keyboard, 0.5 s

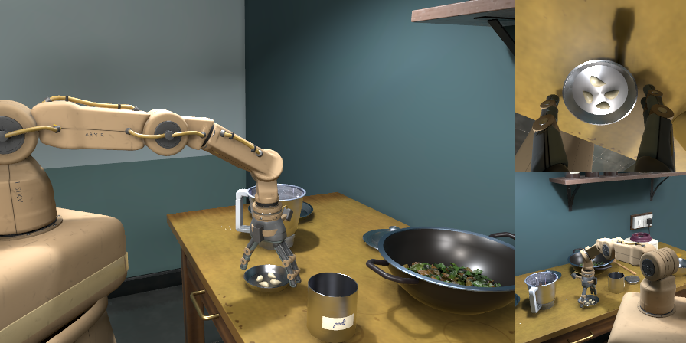R 24 413 799, 3 100 4, 85 0 -53, 106, tips 0 -63 122, 10 62 123, -10 62 123. Camera 1220, 0 24 97, 100 0 0

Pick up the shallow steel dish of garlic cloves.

> a1 f12 s2
